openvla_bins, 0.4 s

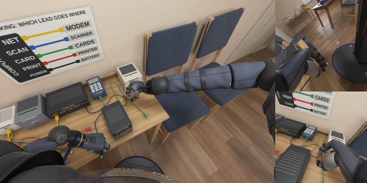R -38 29 622, -38 67 64, -41 -74 53, 20, tips 15 29 124, 24 64 125, 7 65 126, -10 40 66, -21 39 60. L -178 296 576, 2 69 73, -99 12 -8, 7, tips 15 -36 124, 24 -58 125, 7 -59 125, -10 -43 56, -22 -42 51. Base. Head 9 54. Camera 685, 0 -58 -81

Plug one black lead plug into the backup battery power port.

128 128 128 128 128 128 54 128 128 128 128 128 128 128 128 128 128 128 128 128 128 128 132 154 107 129 155 167 0 128 128 128 129 127 128 128 128 128 128 128 128 128 128 128 128 128 128 128 128
